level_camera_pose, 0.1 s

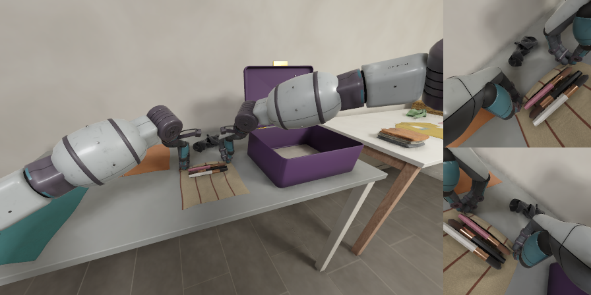R 27 390 622, 2 100 -6, -44 6 90, 0, tips 21 54 150, 29 70 153, 7 67 152. L -158 389 567, 2 100 -6, 10 -6 -99, 0, tips 20 -55 150, 30 -67 154, 5 -67 152. Base. Head -16 28. Camera 1213, 0 47 88, 100 0 0
R507598405502600494456506590000t500500500i500500500m500500500 L461597392502600494510494401000t500500500i500500500m500500500 B500500500 E500500

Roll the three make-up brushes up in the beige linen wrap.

R506597407t503516493i500488495m500497499 L460597393501600494510494401000t504484493i500513495m500504498
